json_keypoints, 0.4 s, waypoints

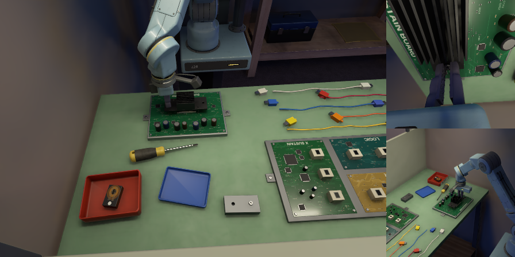R 550 -147 53, 0 0 -100, 100 9 0, 9. Camera 1055 -79 570, -61 1 -79, 5 100 -3
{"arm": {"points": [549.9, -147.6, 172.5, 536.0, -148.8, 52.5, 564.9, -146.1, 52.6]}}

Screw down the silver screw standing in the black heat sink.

{"arm": {"points": [548.9, -151.5, 172.5, 542.4, -143.6, 52.5, 555.5, -159.0, 52.4]}}
